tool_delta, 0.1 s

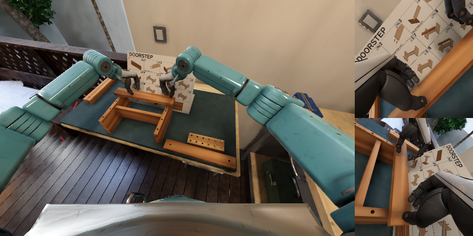R -45 385 460, 0 100 0, -70 0 71, 22, tips 15 28 124, 21 65 125, 4 65 126. L -228 397 507, -1 100 3, -35 3 -94, 32, tips 15 -23 125, 21 -69 126, 4 -69 126. Base. Head 0 52. Camera 582, 0 78 62, 100 0 0

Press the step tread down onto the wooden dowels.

R500500502500500522501t500500500i500500500m500500500 L448505500499502510494t500496500i500503500m500504500 B500500500 E500499
